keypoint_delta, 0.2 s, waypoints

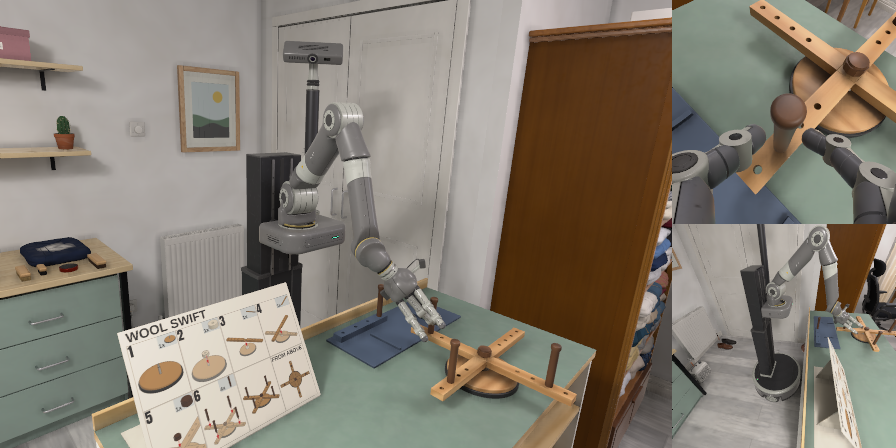R 310 587 1195, 71 70 -8, -8 -3 -100, 35, tips 0 -30 175, 30 123 159, 0 28 178, -30 124 157. Base. Camera 710, 1 25 97, 100 -4 0

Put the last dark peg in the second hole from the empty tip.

R486487502500500505500500496t500500500i500502498m500500500r500501499 B500500500
